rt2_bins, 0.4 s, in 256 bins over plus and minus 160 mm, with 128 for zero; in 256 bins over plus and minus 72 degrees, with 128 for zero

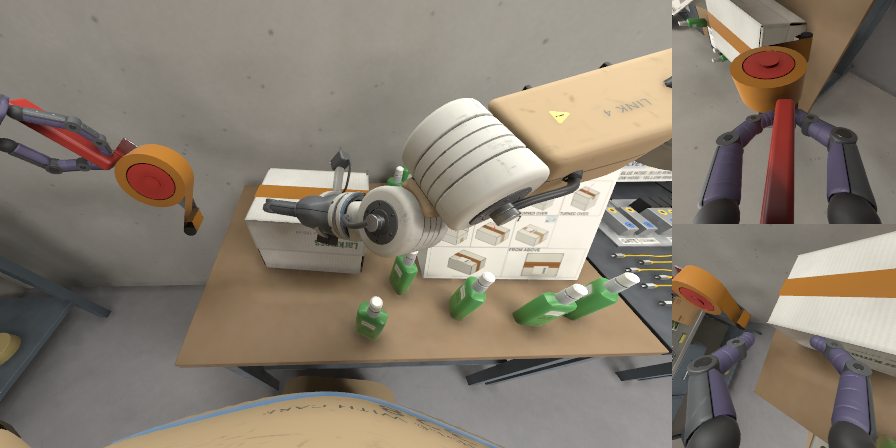R 376 107 276, 54 65 -54, 35 -75 -56, 65, tips 0 -43 146, 0 39 147. L 414 443 351, 45 -51 -73, -30 68 -66, 15, tips 0 17 146, 0 -14 145. Base. Head 4 48. Camera 97 9 564, 66 5 -75, 7 -100 0

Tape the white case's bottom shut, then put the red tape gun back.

0 134 115 129 137 150 111 152 128 135 128 128 127 128 119 115 118 128 136 133 254 128 128 128 128 128 128 128 128 128 128 128
